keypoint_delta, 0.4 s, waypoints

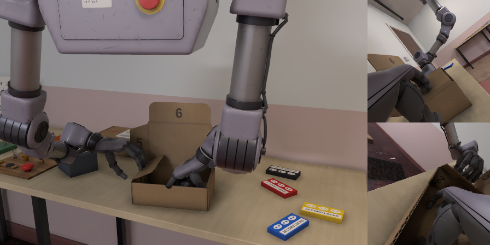R -1 523 1001, 0 100 0, -98 0 20, 40, tips 15 8 117, 24 83 118, 5 43 74, -11 40 66, -27 38 60. L -167 450 1052, 55 83 -11, -81 56 16, 53, tips 15 -12 125, 23 -78 125, 5 -82 125, -14 -83 122, -36 -84 109. Base. Camera 533, 0 27 96, 100 1 0

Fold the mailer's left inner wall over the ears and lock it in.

R501513494485500503515500496t501505501i499496500m500500500r500500500l500500500 L528506493499502499507494498t500501500i501495500m500498500r500499500l500500500 B500500500
